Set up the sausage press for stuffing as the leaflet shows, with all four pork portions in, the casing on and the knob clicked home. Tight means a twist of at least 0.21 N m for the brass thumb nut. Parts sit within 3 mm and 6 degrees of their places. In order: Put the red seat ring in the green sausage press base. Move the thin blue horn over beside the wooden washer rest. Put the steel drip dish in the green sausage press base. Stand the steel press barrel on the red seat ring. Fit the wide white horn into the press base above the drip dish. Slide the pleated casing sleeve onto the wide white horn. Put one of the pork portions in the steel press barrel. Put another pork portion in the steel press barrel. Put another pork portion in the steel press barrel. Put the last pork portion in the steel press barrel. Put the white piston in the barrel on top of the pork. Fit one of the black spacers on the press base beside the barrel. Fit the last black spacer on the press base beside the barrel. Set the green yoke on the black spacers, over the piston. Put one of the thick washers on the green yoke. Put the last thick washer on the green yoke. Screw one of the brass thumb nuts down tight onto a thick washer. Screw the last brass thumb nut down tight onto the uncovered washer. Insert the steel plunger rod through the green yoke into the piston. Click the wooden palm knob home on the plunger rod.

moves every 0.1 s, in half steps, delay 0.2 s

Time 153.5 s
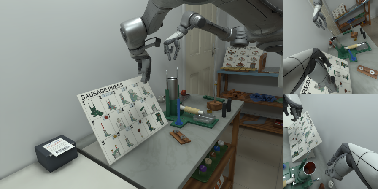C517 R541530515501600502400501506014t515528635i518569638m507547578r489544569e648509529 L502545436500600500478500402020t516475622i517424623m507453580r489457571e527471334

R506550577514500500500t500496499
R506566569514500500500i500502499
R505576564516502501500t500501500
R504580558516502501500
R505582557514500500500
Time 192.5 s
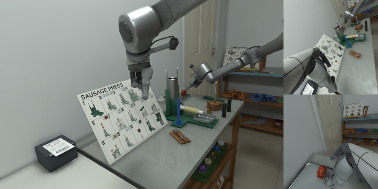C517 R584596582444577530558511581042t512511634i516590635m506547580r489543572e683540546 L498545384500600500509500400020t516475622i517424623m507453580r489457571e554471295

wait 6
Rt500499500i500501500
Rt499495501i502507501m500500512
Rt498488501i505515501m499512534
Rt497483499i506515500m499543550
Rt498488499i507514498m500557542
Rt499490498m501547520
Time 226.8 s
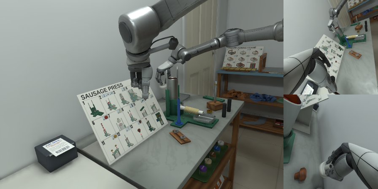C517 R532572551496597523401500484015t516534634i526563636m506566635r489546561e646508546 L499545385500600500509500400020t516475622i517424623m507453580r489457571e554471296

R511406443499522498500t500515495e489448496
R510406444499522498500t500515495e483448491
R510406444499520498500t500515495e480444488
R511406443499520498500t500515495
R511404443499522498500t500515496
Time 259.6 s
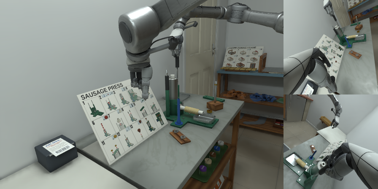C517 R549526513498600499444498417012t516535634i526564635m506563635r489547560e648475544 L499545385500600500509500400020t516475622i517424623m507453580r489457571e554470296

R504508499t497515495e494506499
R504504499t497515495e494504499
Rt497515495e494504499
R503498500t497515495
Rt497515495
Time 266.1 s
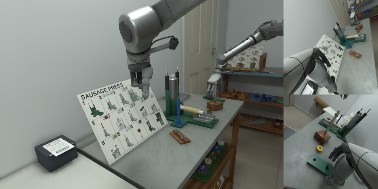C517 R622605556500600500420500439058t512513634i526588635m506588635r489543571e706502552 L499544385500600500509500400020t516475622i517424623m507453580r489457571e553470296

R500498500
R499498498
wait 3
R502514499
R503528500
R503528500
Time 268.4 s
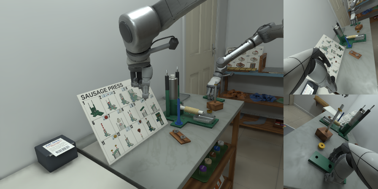C517 R622611556500600500420500439041t514522634i526579635m506579635r489543571e704505552 L499544385500600500509500400020t516475622i517424623m507453580r489457571e553470296

Rt500507499i500497500m500496499r500500499
Rt501516496i499492498m500490497r500500497
R502496499t502523493i499488497m500488496
R502484499t502521494r500500497e498488501
R499466498t502522494i499488497m500488496r500500497e500478500
R493452495498502501500t502522495m499488497r500500497e504474499
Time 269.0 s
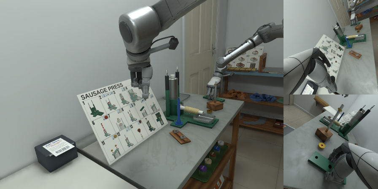C517 R622611556500600500420500439035t514525634i526576635m507576635r489543569e704505552 L499544385500600500509500400020t516475622i517424623m507453580r489457571e553470296

R489442489498506501500t502522495r500500497e504468499
R475436481500514500500t502522494r500501497
R461430472500520500500t502523494r500501497
R451426467500526500500t502523494r500501497
R445424462500528500500t502523494m500489496r500501498
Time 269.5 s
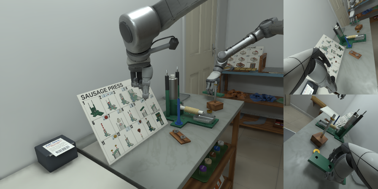C517 R619599554500600500417500444035t514525634i526576635m506576635r489543564e706497551 L499544385500600500509500400020t516475622i517424623m507453580r489457571e553471296

R442422459500530500500t502523494
R442420459498530501500t502523494r500502499
R442420459500530503500t502523494
R442422459500530503500t502523494
R442422459498530501500t502523494
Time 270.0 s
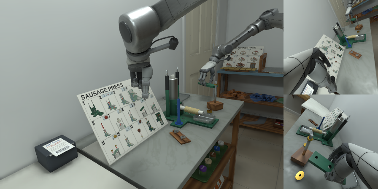C517 R604578544500600500406500467035t514525634i526576635m507576635r489545561e703484550 L499545385500600500509500400020t516475622i517424623m507453580r489457571e553471296

R444424460498530501500t502523494e464486503
R444422460501530502500t502523494
R442422459501530502500t502523494
R442422459498530501500t502523494
R444422460498530501500t502523494
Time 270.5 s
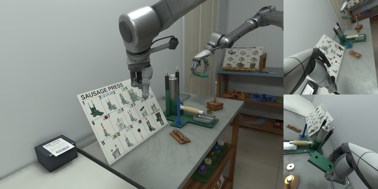C517 R588558533500600500400500494035t514525634i526576635m507576635r489546560e696480551 L499544385500600500509500400020t516475622i517424623m507453580r489457571e553470296

R444422460500530500500t502523494
R442422459500530500500t502523494
R441424457500530500500t502523494e418458483
R438430457501530502500t502523494e410456476
R430448453501532502500t502523494
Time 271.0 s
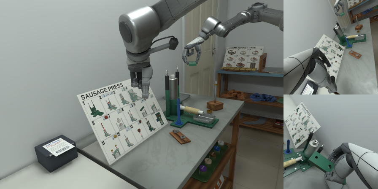C517 R572537523500600499403500523035t514525634i526576635m507576635r489546560e679473550 L499545385500600500509500400020t516475622i517424623m507453580r489457571e553470296

R424468448500534500500t502523494
R423494446500532500500t502523494
R428514450503528500500t502523494e388500458
R441526457503522500500t502523494e405508460
R456528466501518502500t502523494e427516468
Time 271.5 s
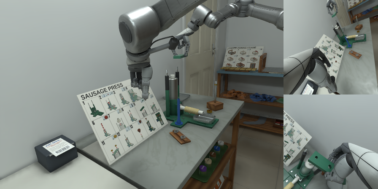C517 R552526509500600499414500551035t514525634i526576635m507576635r489546560e652466542 L498545385500600500509500400020t516475622i517424623m507453580r489457571e553470296

R475528481500512503500t502523494e452522481
R492528493t502523494e474522493
R500522497500502500500t502523494e485516497
R502514499t502523494e489510496
R502506499t502523494i498489498
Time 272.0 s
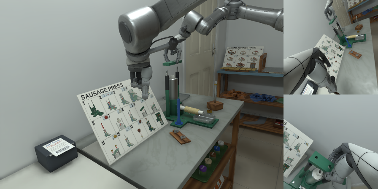C517 R541534502500600500423500563035t514525634i526576635m507576635r489546560e636469535 L498545385500600500509500400020t516475622i517424623m507453580r489457571e554470296

Rt502523494
R503498500t502523494
R503498500t502523494
Rt501523494
Rt501523494
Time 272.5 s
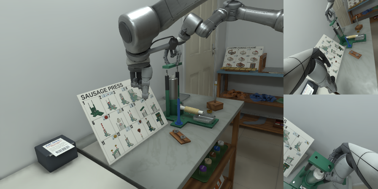C517 R540537502500600500423500564035t514525634i525576635m507576635r489546560e635470535 L498545385500600500509500400020t516475622i517424623m507453580r489457571e554470296

Rt501523494
Rt501523494i499489497
Rt501523494
Rt501523494
Rt501523494
R506496501t501523494
Rt501523494
Rt501523494
Rt501523494
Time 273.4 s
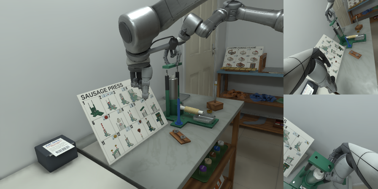C517 R540537502500600500423500564035t514525634i525575635m507576635r489546560e635470535 L498545385500600500509500400020t516475622i517424623m507453580r489457571e554470296

Rt501523494
R502498499501502502500t501523494
R499500498t501523494
R497504500503502500500t501523494
R500506500t501523494
R503508500t501523494
R504508502t501523494
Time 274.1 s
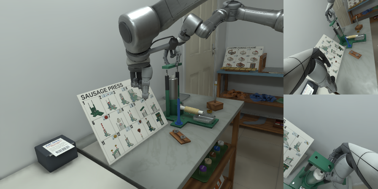C517 R540538501500600501424499565035t514525634i525575635m507576635r489546560e634471535 L499545385500600500509500400020t516475622i517424623m507453580r489457571e554470296

R504508502t501523494
R503508500t501523494
R503508498t501523494
R504508499t501523494m500488496
R503508500t501523494
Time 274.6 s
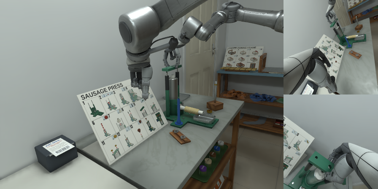C517 R540541502500600502424499565035t514525634i525575635m507576635r489546560e633473535 L499545385500600500509500400020t516475622i517424623m507453580r489457571e554470296

R503508500t501523494
R503508500t501523494
R503508500t501523494
R503508500t501523494
R504508499t501523494
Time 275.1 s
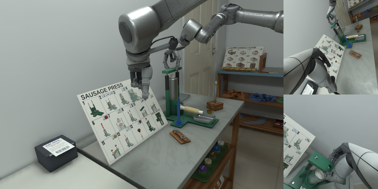C517 R540544502500600502424499565035t514525634i526575635m507576635r489546560e632475535 L499545385500600500509500400020t516475622i517424623m507453580r489457571e554470296

R504508499t501523494
R503510500t501523494
R503506500t501523494
Rt501523494
R504498499t501523494
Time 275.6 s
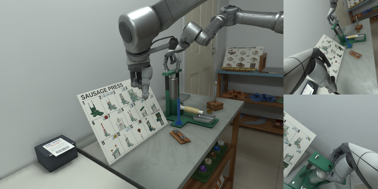C517 R539547502500600502424499565035t514525634i526575635m507576635r489546560e632477535 L499545385500600500509500400020t516475622i517424623m507453580r489457571e554470296

Rt501523494
Rt501523494
Rt500512498i500495499m499494498 L507502505500504500500
Rt500499500i500499500m500499500 L514512512500508500500
R503494500i500501500m500501500 L524526522500514500500
R503492500 L532538531500522500500
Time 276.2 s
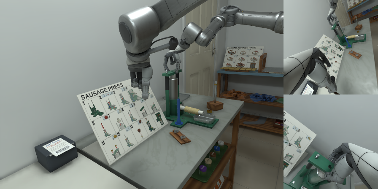C517 R540547501500600502424499565035t514525634i526576635m507576635r489546560e632477535 L499545385500600500508500400020t516475622i517424623m507453580r489457571e553471296

R503486500t500500499i500501500m500501500 L539546540500530500500
R503474500i500501500m500501500e501478494 L547556547500534500500
R507460502t499495500i500505500m500505500 L552562551500536500500
R512452506500496500500t499493500i500508500m500508500r500498505 L552562551501538502500
R528456519500492500500r500499506 L552560551501538502500
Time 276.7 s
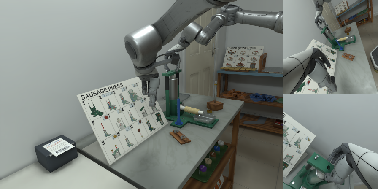C517 R540544502500600502424499565038t514523634i526577635m507578636r489546560e632475535 L507556394500600500485500401020t516475622i517424623m507453580r489457571e545474301

R546468535498484501500r500499506 L552560553500536500500e445532556
R561482552497478500500r500499506 L552562553500536500500
R574494562499474498500 L552560553500538500500
R579500565499472498500r500499504e608504540 L552562551500538500500
R580502567500470500500e611504532 L551562549501536502500
